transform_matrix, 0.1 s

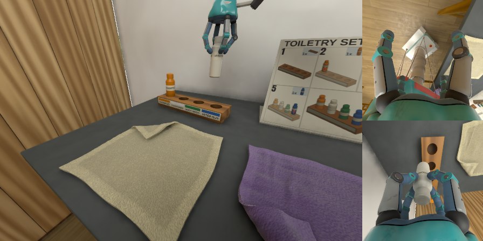R 542 -349 217, -1 2 -100, 33 94 2, 32, tips 0 -20 123, 21 0 122, 0 25 123, -25 0 123. L 286 224 187, -1 0 -100, 100 1 -1, 126, tips 0 73 123, 73 0 123, 0 -73 123, -73 0 123. Base. Head -25 28. Camera 161 -38 207, 80 -37 -46, -42 -91 0
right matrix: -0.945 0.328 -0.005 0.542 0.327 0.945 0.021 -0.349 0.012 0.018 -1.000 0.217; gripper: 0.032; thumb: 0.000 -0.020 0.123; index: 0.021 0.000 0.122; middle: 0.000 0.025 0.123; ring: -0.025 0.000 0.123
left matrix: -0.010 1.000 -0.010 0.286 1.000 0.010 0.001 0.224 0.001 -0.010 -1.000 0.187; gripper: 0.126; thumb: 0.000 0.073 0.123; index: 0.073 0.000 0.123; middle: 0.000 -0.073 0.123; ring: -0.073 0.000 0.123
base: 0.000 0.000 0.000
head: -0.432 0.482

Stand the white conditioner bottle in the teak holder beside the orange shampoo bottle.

right matrix: -0.945 0.327 -0.005 0.553 0.327 0.945 0.021 -0.337 0.012 0.018 -1.000 0.209; gripper: 0.017; thumb: 0.000 -0.010 0.118; index: 0.006 0.000 0.116; middle: 0.000 0.008 0.116; ring: -0.007 0.000 0.115
left matrix: -0.010 1.000 -0.009 0.286 1.000 0.010 0.000 0.225 0.000 -0.009 -1.000 0.187
